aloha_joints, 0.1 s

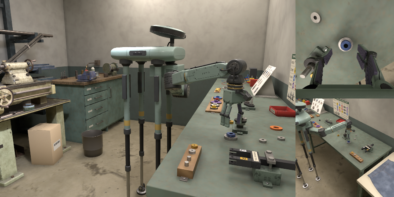R joints 91 106 -81 70 102 -104 -154, 574 -489 940, 0 0 -100, -70 -71 0, 72. Torso joints 573. Base. Camera 560 -1507 1241, -36 91 -20, 93 36 0
[1.587, 1.845, -1.413, 1.219, 1.778, -1.811, -2.683, 0.60, 0.573, 0.000, 0.000, 0.000]

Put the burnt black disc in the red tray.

[1.561, 1.896, -1.359, 1.210, 1.809, -1.880, -2.641, 0.60, 0.572, 0.000, 0.000, 0.000]
